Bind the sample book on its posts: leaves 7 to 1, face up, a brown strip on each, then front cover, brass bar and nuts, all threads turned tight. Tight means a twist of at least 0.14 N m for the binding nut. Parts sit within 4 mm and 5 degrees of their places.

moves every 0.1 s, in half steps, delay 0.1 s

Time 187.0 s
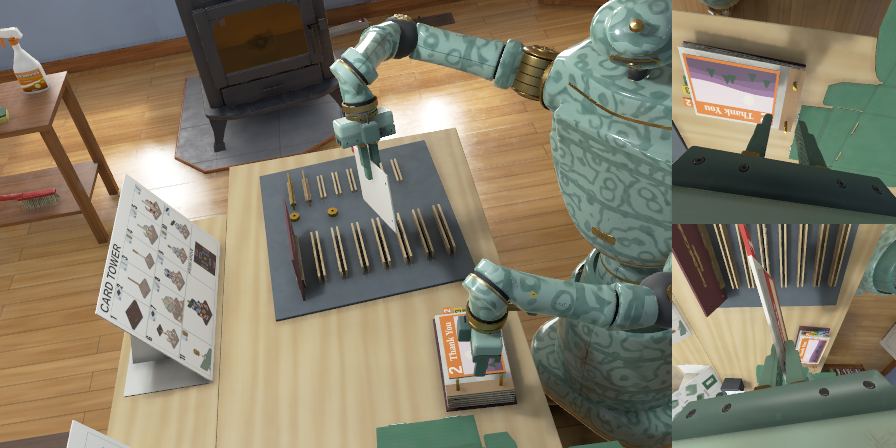C543 R483738534506594467592508539006e499711619 L518787453481598506494505400033e597754447

R570438428462474496500 L496460525514518548500
R569438430463474497500 L498458526514518548500
R569438430463472497500e497496480 L498458526513518549500
R571436431462472496500e495498475 L499456524513520549500
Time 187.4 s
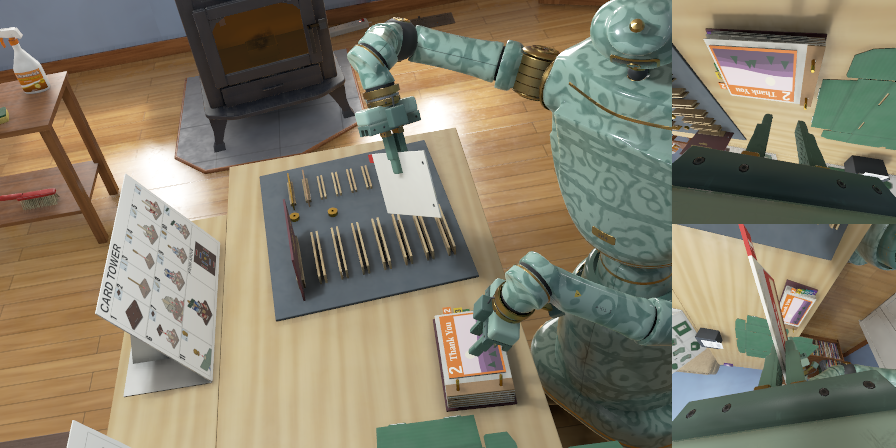C543 R496726521516583447584517552006e498711616 L517778458452586518479509403033e607761443

R569438434462474496500e494500472 L501456525514520548500
R560448443468478497500 L500454527514520548500
R548458455474482498500 L501454525513520549500
R528474472483490498500 L503454524514520548500e518554527
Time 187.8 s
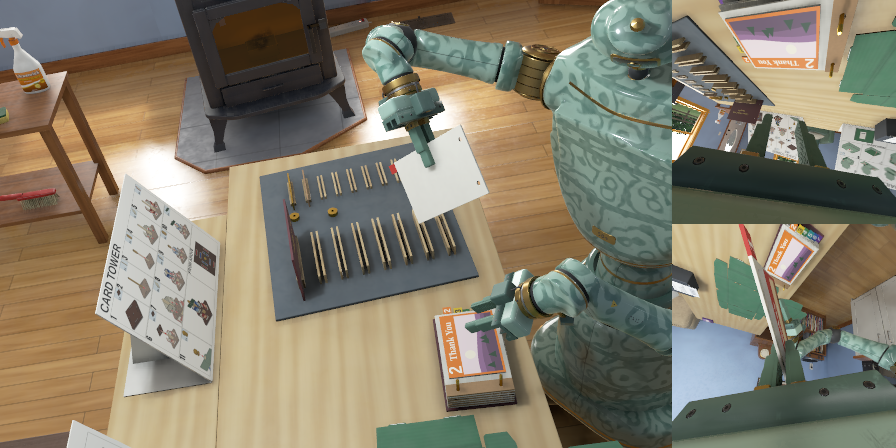C543 R510713507529568432574530561006e497710610 L517768463429561535461508408033e616772444

R514488485492496498500 L505452525514522548503
R506496496496498500500 L504450527513522545500
R503500499 L507448526515522546500
L510450525515522546500
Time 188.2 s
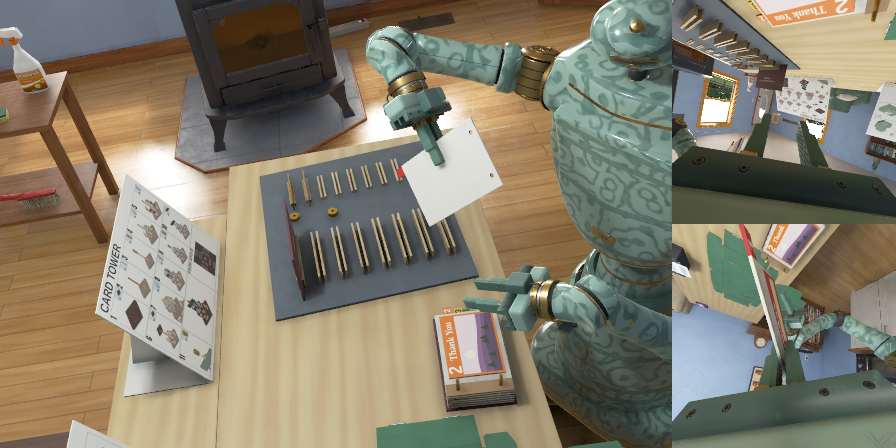C543 R513710504532563429571533562006e496711607 L518756469420530552446500416036e619782450

L511450523515524546500
L512448524515524546500
L514446525516524544500
L515448523516522544500
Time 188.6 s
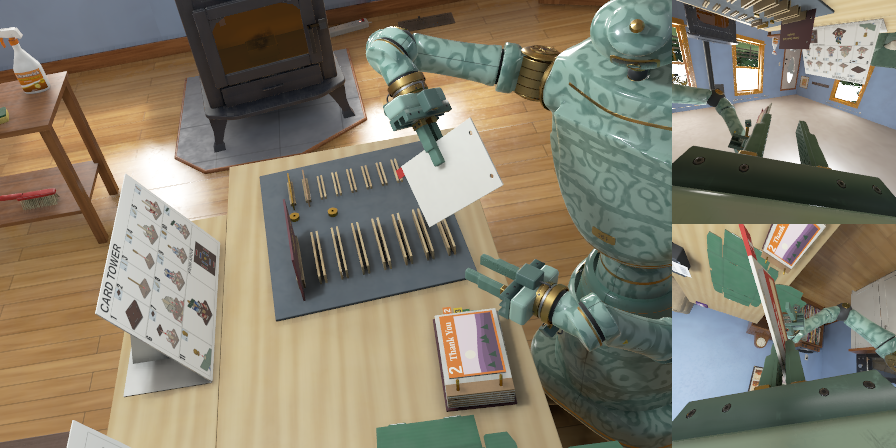C543 R513710504532563429571533562006e496711607 L521743474428492569432486428036e615789460

L514450521516522544500
L514452521514522543500
L515456519513520540500
L512468515511514531500
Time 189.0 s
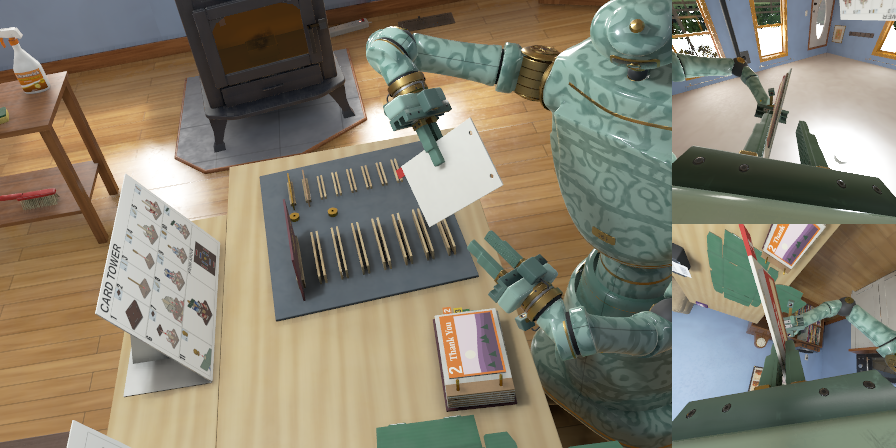C543 R513710504532563429571533562006e496711607 L524732479448463577428471437036e606789467

L509480509509508518500
R502500501 L504492505504504509500
hold
hold
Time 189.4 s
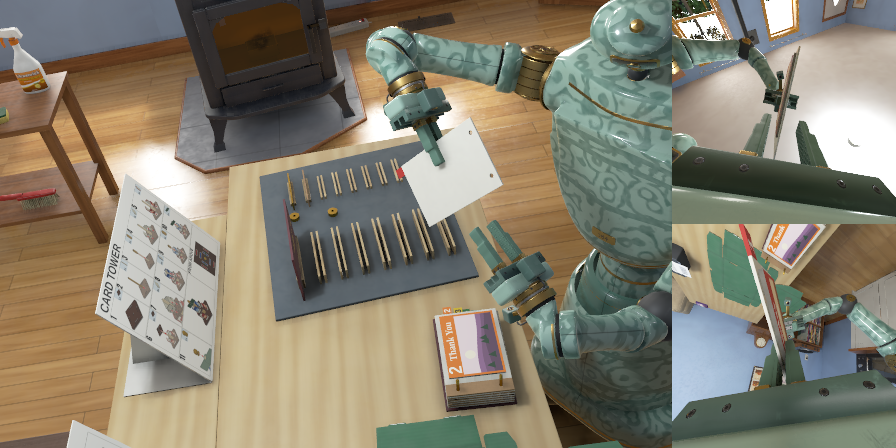C543 R513710504532563429571533562006e496711607 L525729480454455577429467438036e604789470

L494498512498502499500
L485492526
L475486541496500500500
L466480553
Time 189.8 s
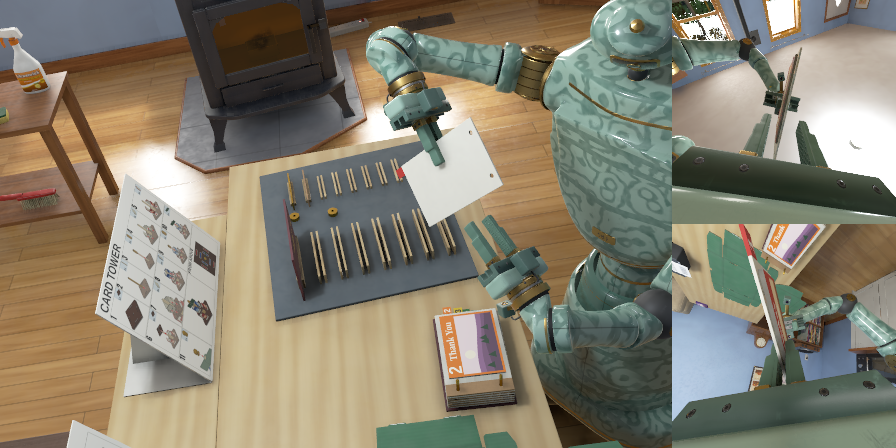C543 R513710504532563429571533562006e496711607 L522728484455456578428466439036e602788471

L469478552e468488528
L476480542e473490527
L485486529500500500500
L495494515
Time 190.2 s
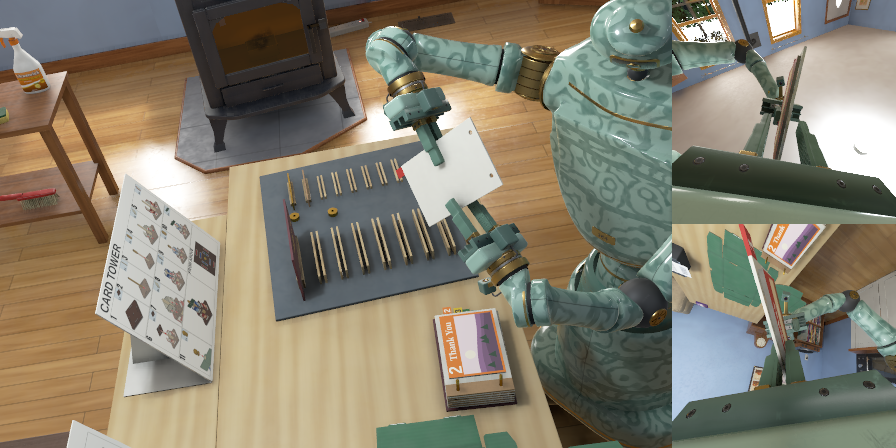C543 R513710504532563429571533562006e496711607 L516723494455457578428465440036e596786476

hold
hold
hold
L500502500500500500464
hold
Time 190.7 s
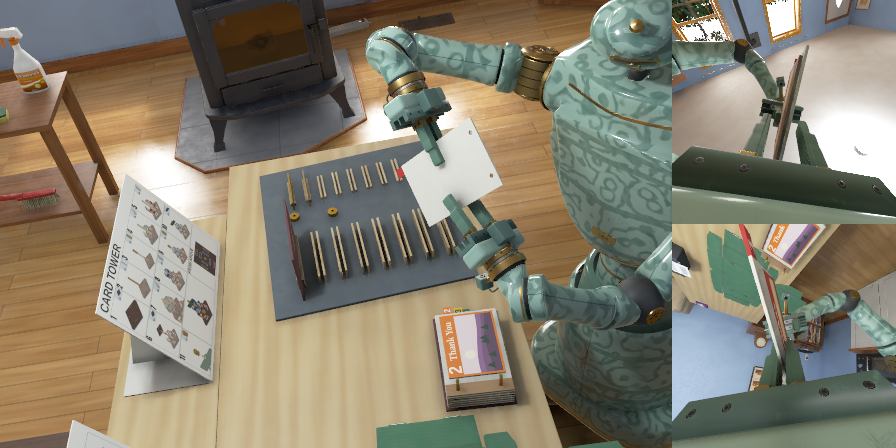C543 R513710504532563429571533562006e496711607 L515722495455457578428465440036e595785477

L502500501
hold
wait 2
R500502500500500500518
hold
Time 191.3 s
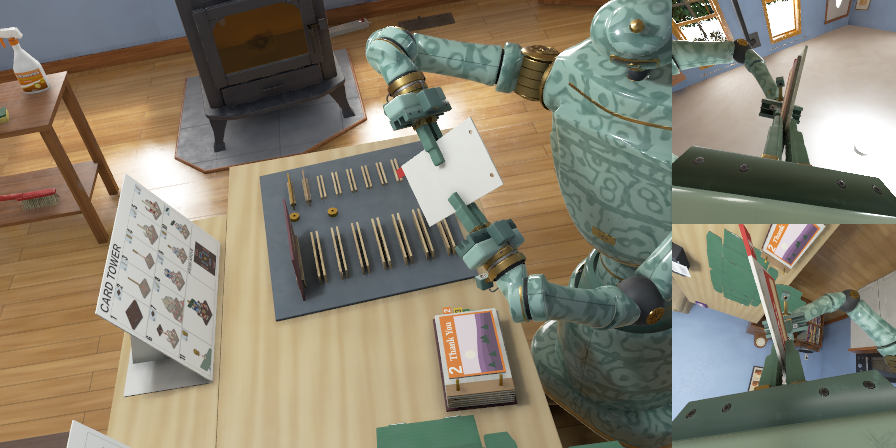C543 R513710504532563429571533562006e496711607 L515722495455457578428466440006e595785477

hold
hold
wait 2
R499496506
R495486518
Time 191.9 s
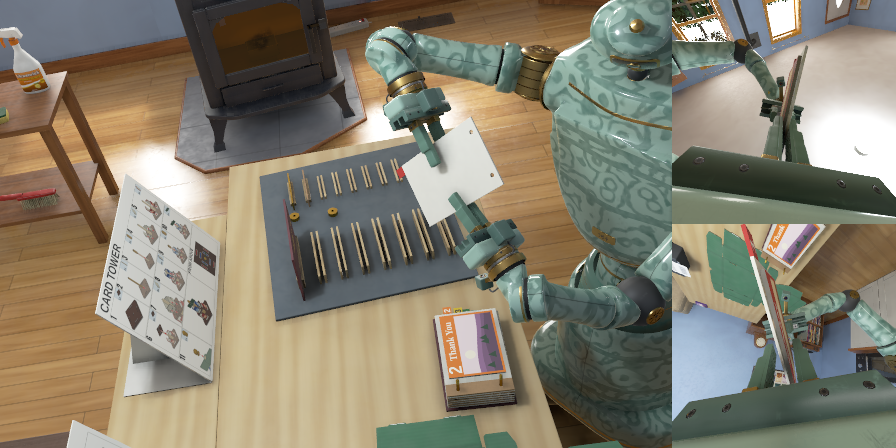C543 R513710504532563429571533562024e496711607 L515722495455457578428465440006e595785477

R487476534
R478466547
R469478556504504500500 L502506501502500496500
R458508560513508500500 L503512499506500492500
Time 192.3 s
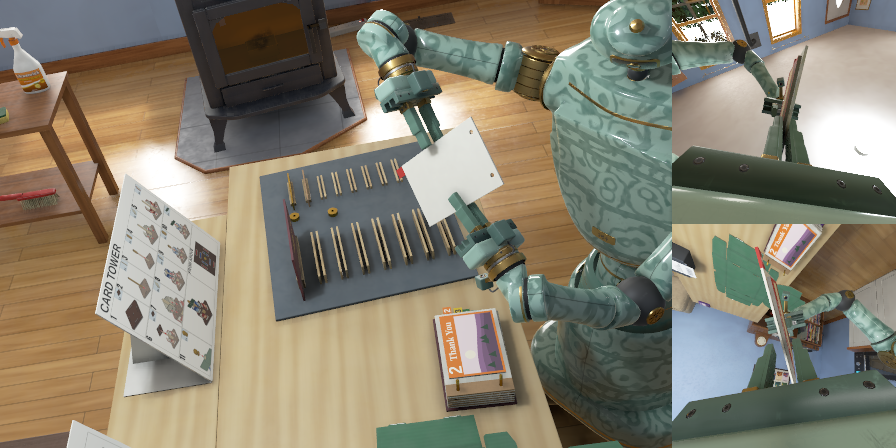C543 R508704514531564429572532561024e498710613 L515723495455457578428466440006e595785477

R448538563518512500500e509504543 L505520496514498485500
R435556570521516502500 L506532492523498478500
R430564576524516501500 L507542490531496471500
R429566578526518502500 L507548490535496466500
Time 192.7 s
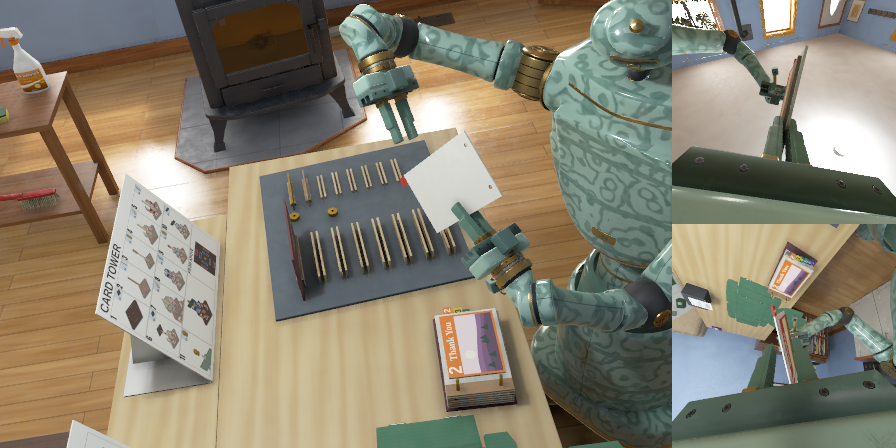C543 R494715529524574437578524557024e499713623 L516729493445454570425490434006e602793481

R430564576526518502500 L510550489536496465500
R429566578526518502500 L511552488535496462500
R429566578526518502500 L510554489534498464500
R429566578525518504500 L508556488536498465500
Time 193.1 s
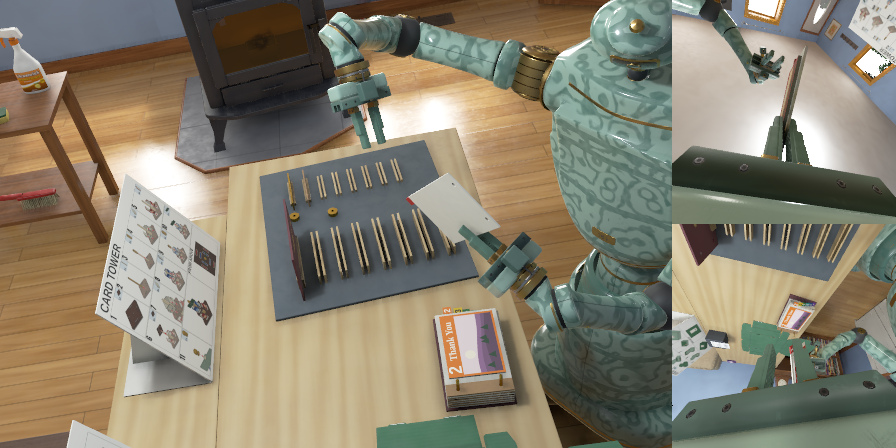C543 R480727544516584448585515551024e501716628 L518739491431454556429524434006e611800484

R430564576525518504500e507508517 L508554488536496465500e550526521
R429564578526518502500e505504512 L510556489535496462500e550522516
R429564578526516502500 L510556489535496462500
R429564578526518502500 L508556488536496465500
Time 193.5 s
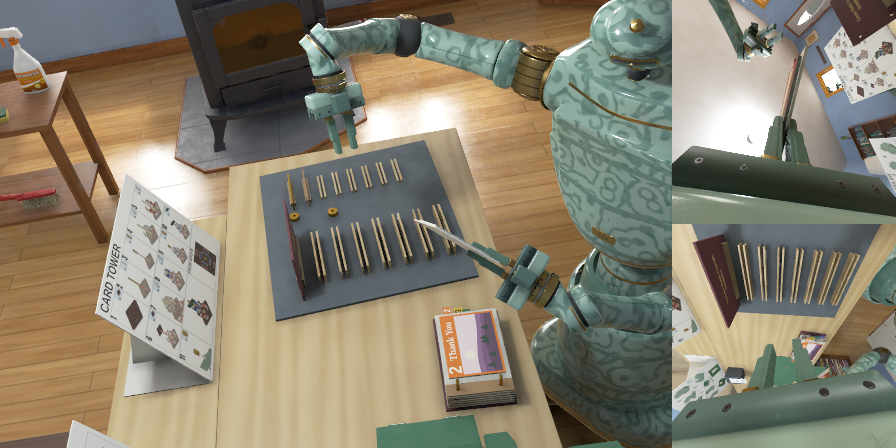C543 R464741561509592462591508541024e502719633 L520751488417462542444560444006e623806488

R431564579526518502500 L510558489536496465500
R431564579525518504500 L512558490537498463500e538510508
R430564581527518505500 L512558490537498463500e531508514
R428564580527518505500 L510560489535496462500e526506515
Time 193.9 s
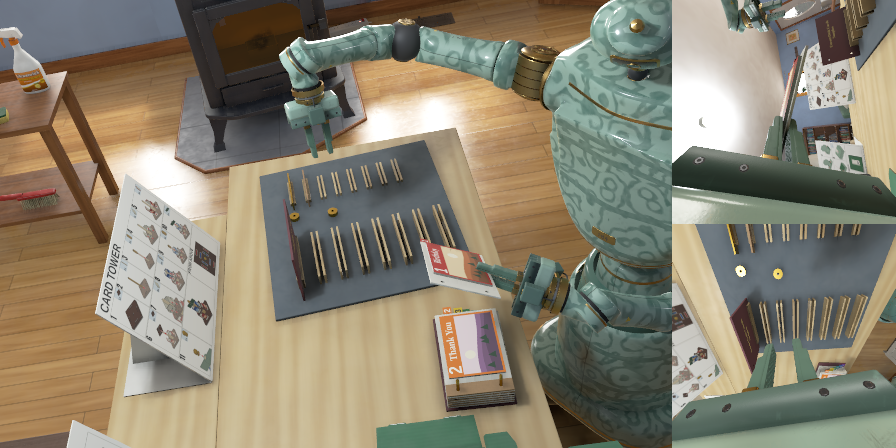C543 R448754579504598479596502529024e502722633 L522764486408477531466587463006e633809490

R432564580525516504497 L512562490535496462500e522506518
R439566581521514502500 L512564490537496463500e517506520
R449568582517512502500 L510564494535496466500e513504518
R464570580512508504500 L509566496529498470500e513504514
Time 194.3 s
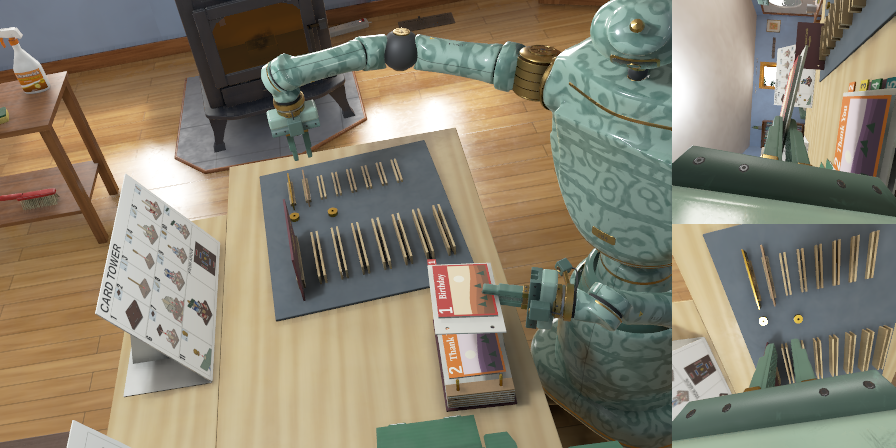C543 R433770599502600497599499517021e499726627 L525779484403500524498600491006e639810495

R475568575507504504500 L509558496520498479500e512502511
R483564568 L506546496513498488500e512502508
R490560564 L503534499507500495500e508500506
R491560563 L502522501e504500502
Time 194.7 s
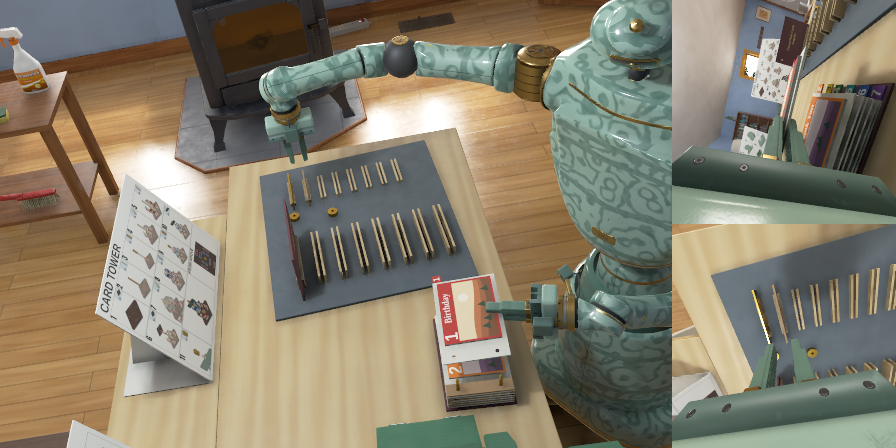C543 R429783613501600500599499515021e499730629 L526789483403508523509600502006e641811496

R492552555 L502510501
R495538540
R496524525
R499510511
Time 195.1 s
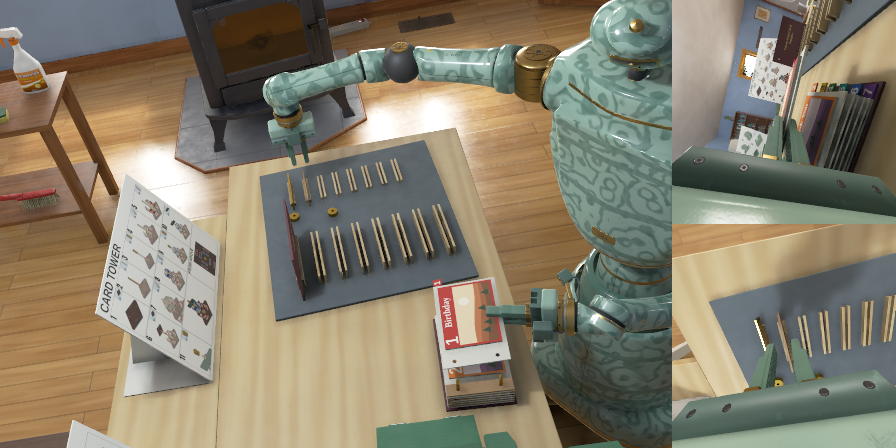C543 R427793623501600500599500515021e499734629 L526791483403508523509600503006e642811497

hold
hold
R500502500
R500504500
R500514500
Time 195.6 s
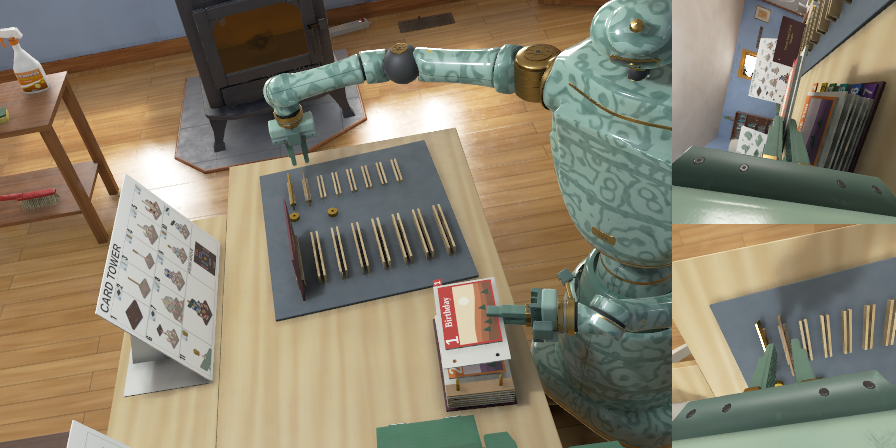C543 R427794624500600500599500515021e499735629 L526791483403508523509600503006e642811497

R500526500
R498542499502498501500
R498556499
R500554500
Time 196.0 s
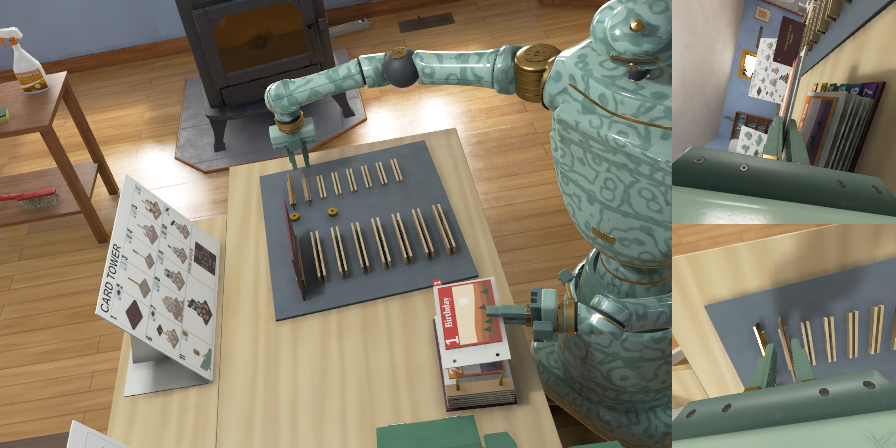C543 R426799624500600500599500516021e499737628 L526791483403508523509600503006e642811497

R500540500
R500524500
R500510500
hold
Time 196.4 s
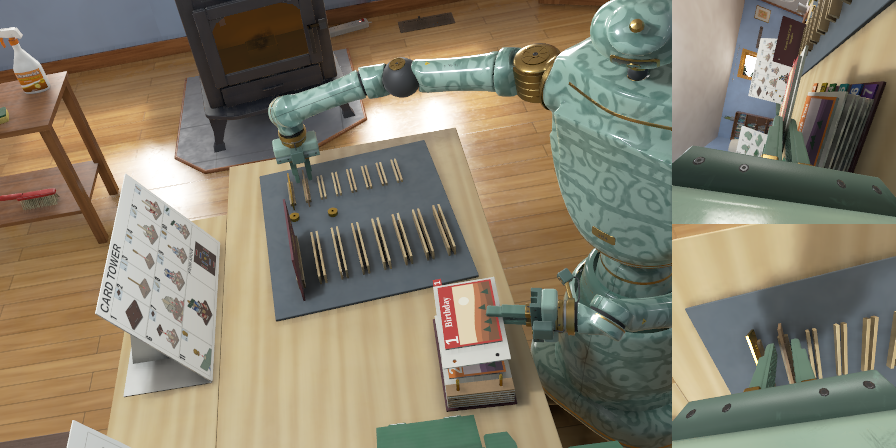C543 R426809624500600500599500516021e498741625 L526791483403508523509600503006e642811497

R502502501
R502502501500500500479
hold
hold
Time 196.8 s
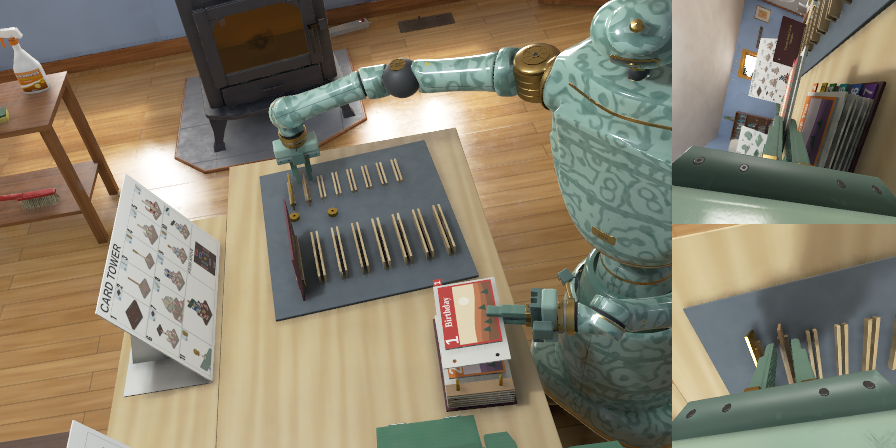C543 R426809624500600500599500516007e498742625 L526791483403508523509600503006e642811497

hold
hold
hold
R500488500
R500470500
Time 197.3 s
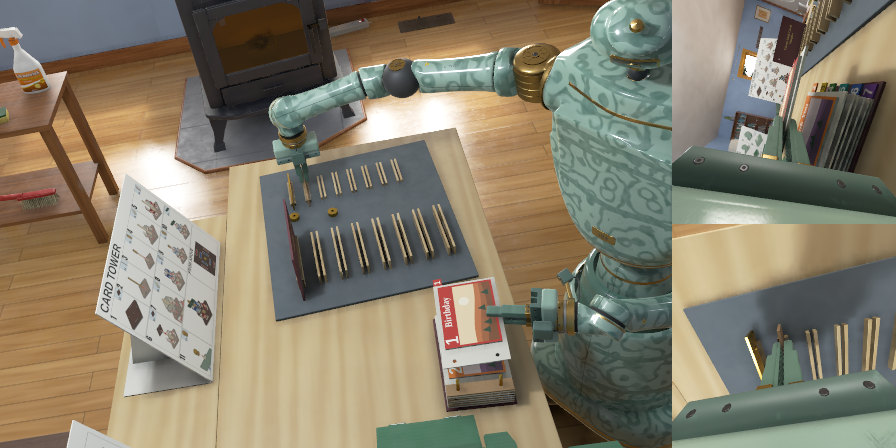C543 R426809624500600500599500516003e498742625 L526791483403508523509600503006e642811497

R501444498
R503422495
R505404482
R507398461e500454504
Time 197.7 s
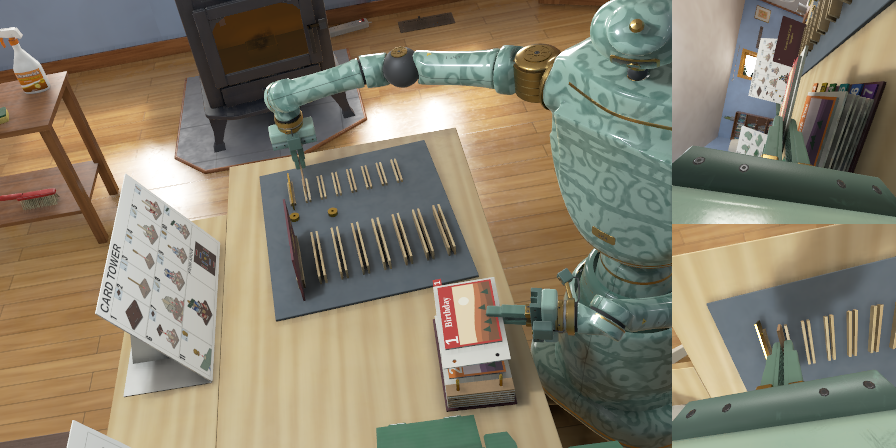C543 R426794623500600501599500516003e499736628 L526791483403508523509600503006e642811497

R512402437e499456497
R519410413e498462490
R533432400500502500500
R548458397
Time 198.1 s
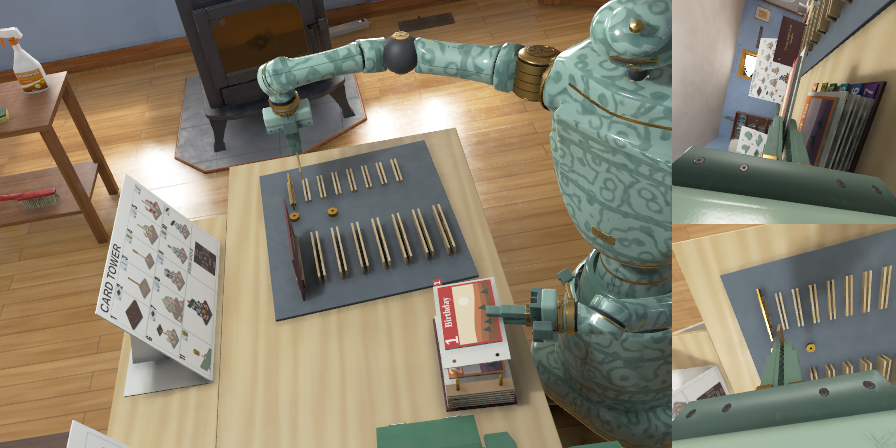C543 R430773607499600501599501516003e499727629 L526790483403508523509600503006e642811497

R563482398499500502500
R576496400
R585502400497502501500
R586504402
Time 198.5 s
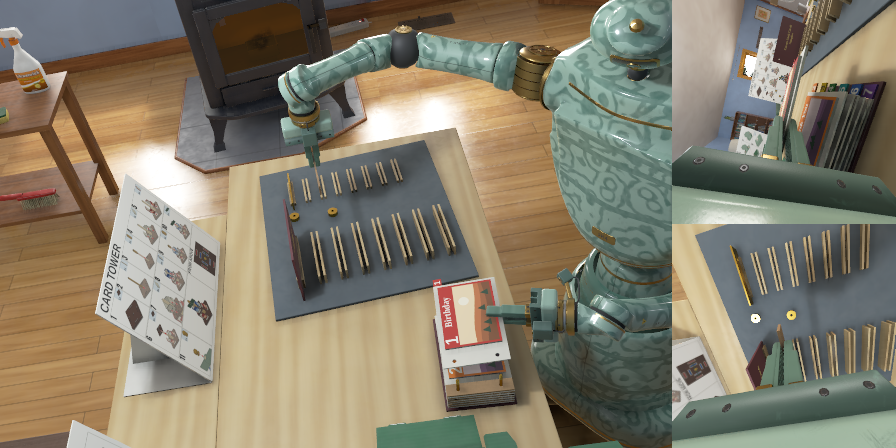C543 R444768586497600502599503515003e501725631 L526791483403508523509600503006e642811497

R586506402499502502500e494488486
R586504402e489480472
R586504402500500500500
R586504402500500500500
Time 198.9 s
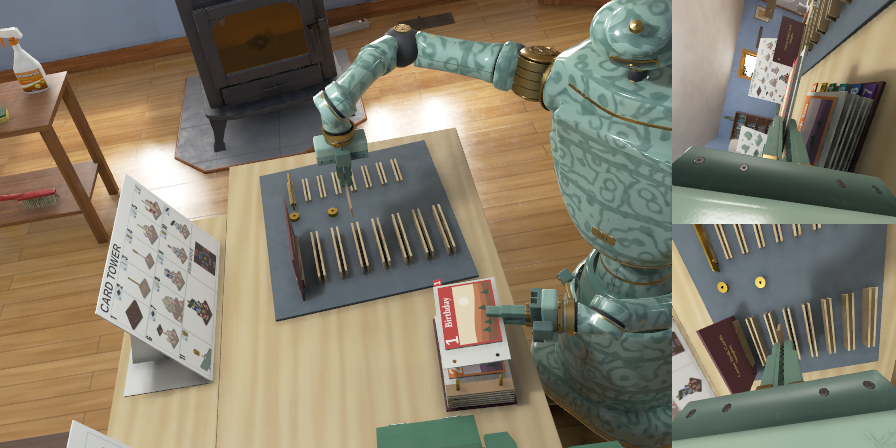C543 R463769565495600502599505514003e500723629 L526791483403508523509600503006e642811497

R586504402
R586502402498502499500
R587504401
R586504402498500499500
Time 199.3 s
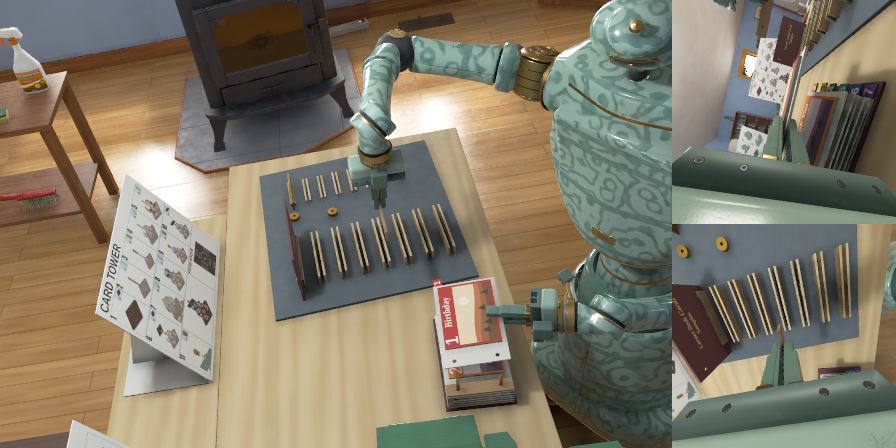C543 R481769544494600503599506513003e496719616 L526791483403508523509600503006e642811497

R586502402
R584502401
R584502401497498496500
R585502400
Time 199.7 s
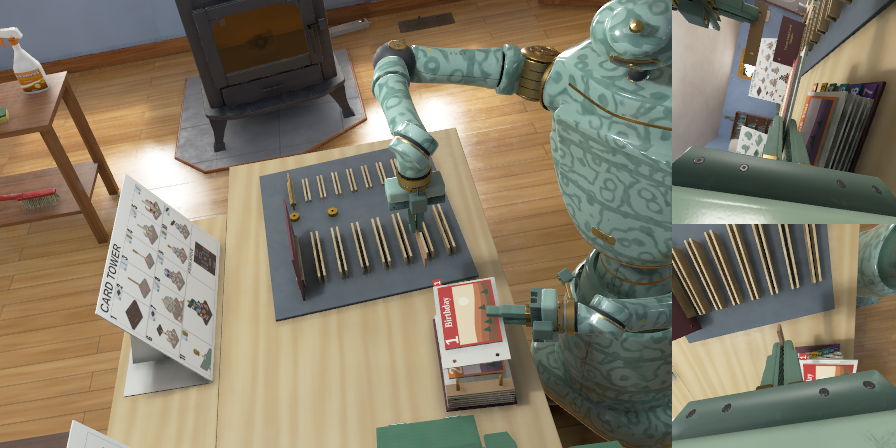C543 R500769522494600503599505513003e495714596 L526791483403508523509600503006e642811497

R580504400
R577504398496500495500 L502502501500500500500
R561508394491500495500
R540514390488502496500 L500500500
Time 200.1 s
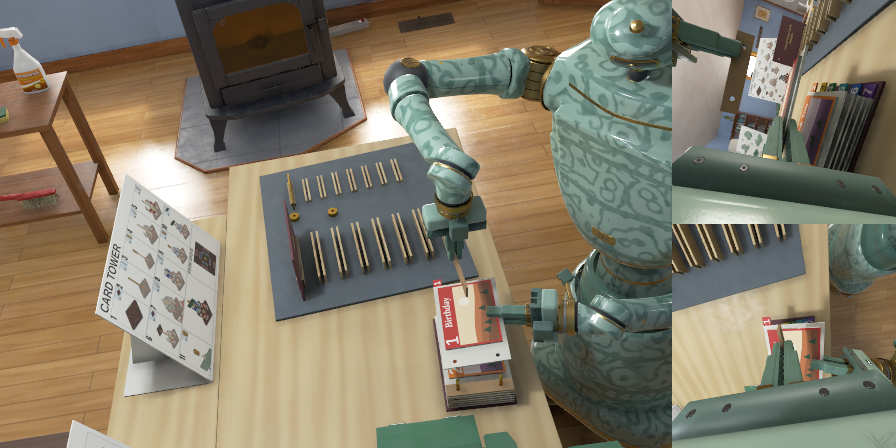C543 R516769500497600501599503513003e500711573 L526791483403508523509600503006e642811497

R521518383487506495500
R508522378484508496500
R504524378481508497500
R503524380481508497500
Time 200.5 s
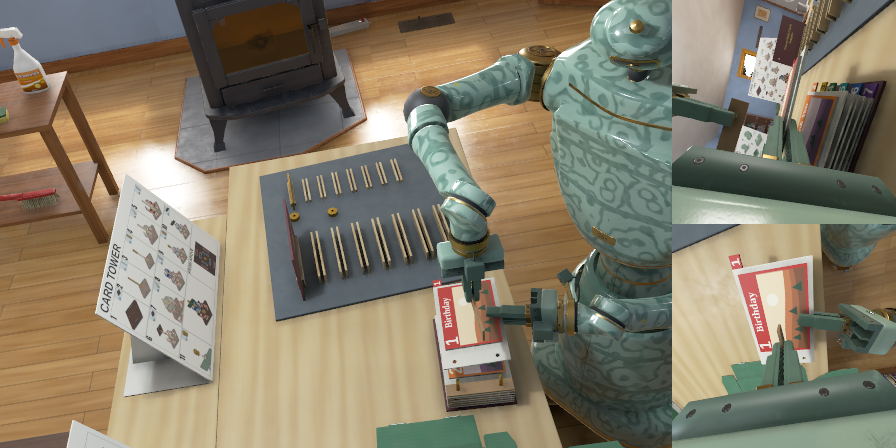C543 R520773475500600492600501509003e508716554 L526791483403509523509600503006e641811497

R502522391483508498500
R501518406485508499500
R501514431488506501500
R501510453493504501500
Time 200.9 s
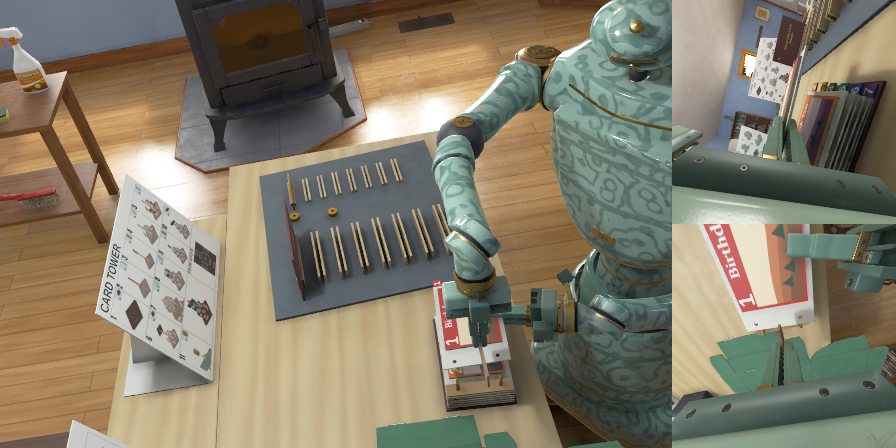C543 R521776451501598481600500502003e526726534 L526791483403508523509600503006e641811497

R501508476496502500500
hold
hold
hold
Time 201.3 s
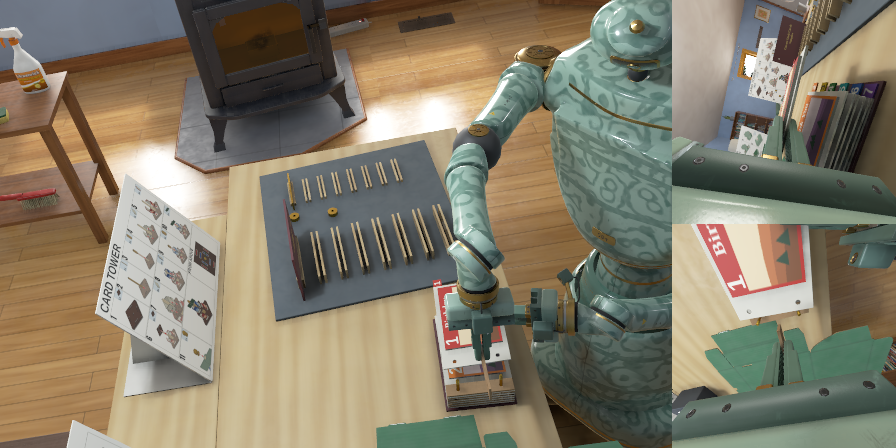C543 R521777448500598479600500502003e529727532 L526791483403508523509600503006e641811497

R500502500 L501504494
L500506482500498500500
L499506470
L499508466500496500500
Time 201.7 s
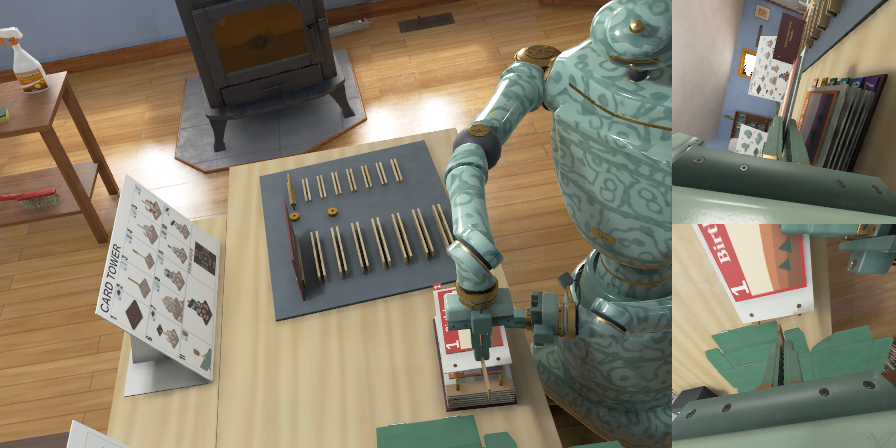C543 R521777448500598479600500501003e529727532 L526791480403509523509600503006e641811495

L500506473
L500506487
L500510496
L501514498
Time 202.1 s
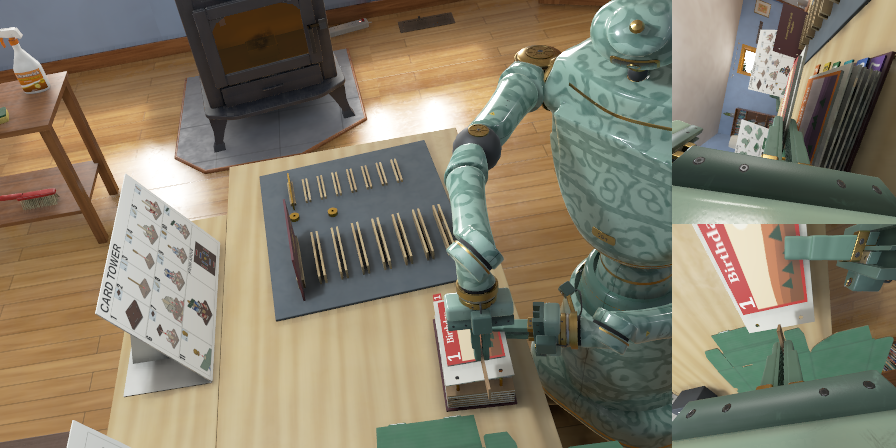C543 R521777448500598479600500502003e529727532 L526793475403509521509600503006e641810492

L502520501
L502524501
L500524500
L500522500
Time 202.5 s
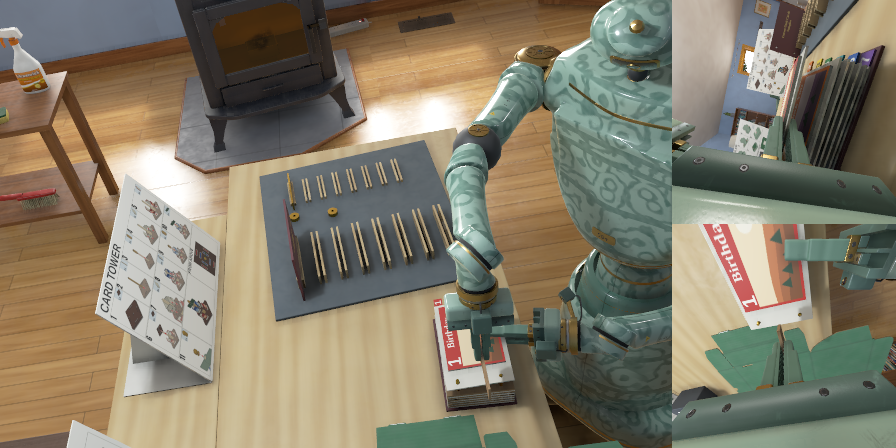C543 R521777448500598479600500502003e529727531 L526798475403508521509600502006e643811493

L500512500
L502506501
hold
hold
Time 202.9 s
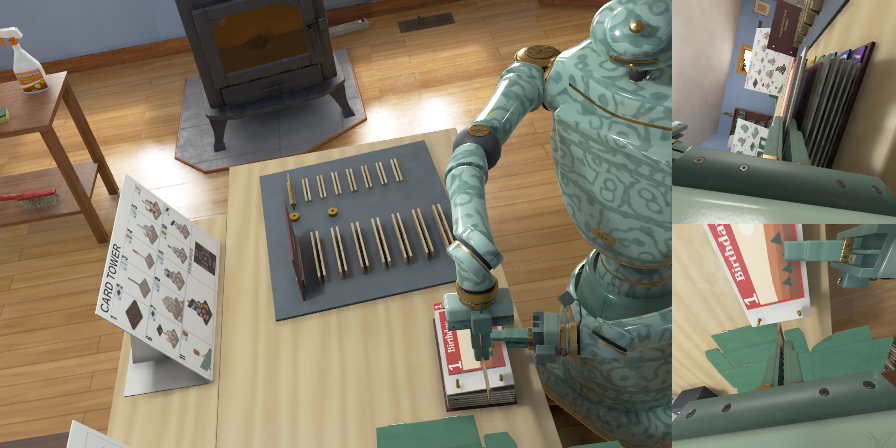C543 R521777448500598479600500502003e529727531 L526799475403509521510599503006e643811493

L500500500
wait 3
L500500500499500502510
L500500500499500502506
L502502501500500500500
hold
